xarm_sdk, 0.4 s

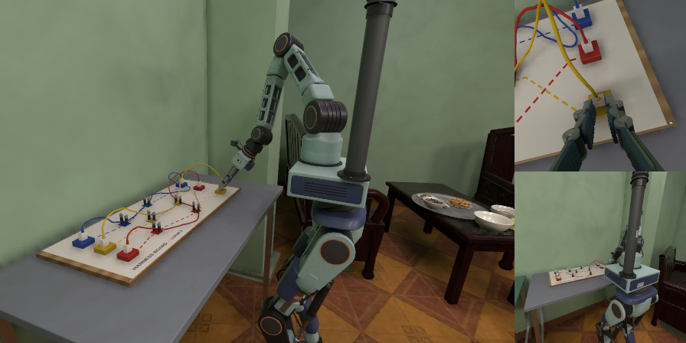R 441 -105 64, 59 1 -81, 1 -100 0, 17. Base. Camera -54 883 456, 31 -90 -29, -94 -34 4
arm.set_servo_cartesian([441.0, -105.4, 64.2, 180.0, -36.1, 0.8])
arm.set_gripper_position(103)
base.move(0.0, 0.0, 0.0)

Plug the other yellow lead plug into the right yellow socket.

arm.set_servo_cartesian([439.9, -105.5, 53.0, 180.1, -35.8, 0.7])
arm.set_gripper_position(0)
